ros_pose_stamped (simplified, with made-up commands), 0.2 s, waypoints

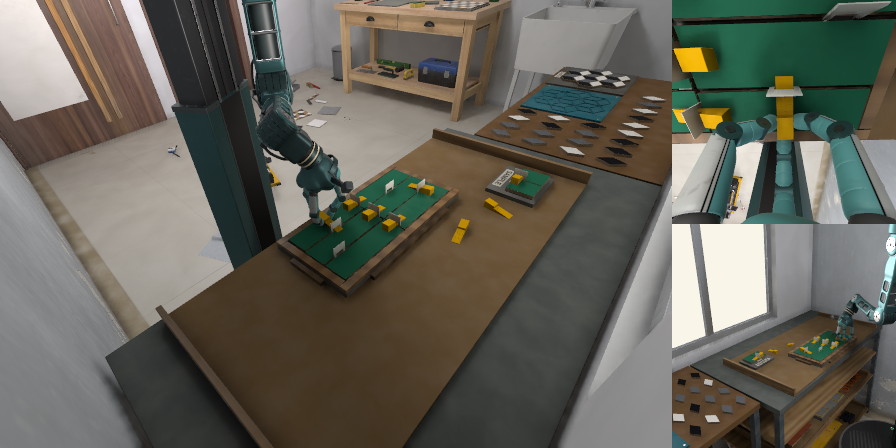R 274 -240 55, 0 0 -100, -86 -52 0, 17, tips 0 -16 153, 17 10 152, -14 8 152. Base. Camera 521 -842 563, -26 72 -64, 96 28 -7
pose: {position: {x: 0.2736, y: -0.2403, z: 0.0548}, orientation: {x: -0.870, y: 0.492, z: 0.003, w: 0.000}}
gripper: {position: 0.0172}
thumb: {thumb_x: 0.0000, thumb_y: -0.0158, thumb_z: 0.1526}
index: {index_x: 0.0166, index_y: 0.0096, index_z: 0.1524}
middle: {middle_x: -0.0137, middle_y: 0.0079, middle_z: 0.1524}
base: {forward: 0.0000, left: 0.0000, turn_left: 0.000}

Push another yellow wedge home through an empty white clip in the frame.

pose: {position: {x: 0.2781, y: -0.2425, z: 0.0537}, orientation: {x: -0.870, y: 0.492, z: 0.003, w: 0.000}}
gripper: {position: 0.0022}
thumb: {thumb_x: 0.0010, thumb_y: -0.0040, thumb_z: 0.1473}
index: {index_x: 0.0035, index_y: -0.0035, index_z: 0.1443}
middle: {middle_x: -0.0036, middle_y: 0.0029, middle_z: 0.1472}
